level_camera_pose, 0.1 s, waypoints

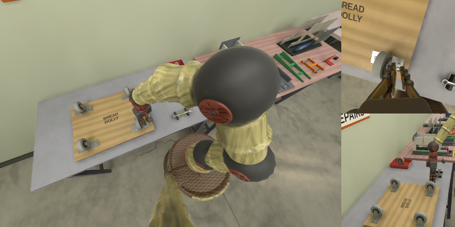R -167 708 279, -9 100 -2, 76 8 64, 12. Camera 800, 0 91 43, 100 0 0
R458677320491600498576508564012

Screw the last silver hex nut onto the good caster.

R458683321492600498577508563000
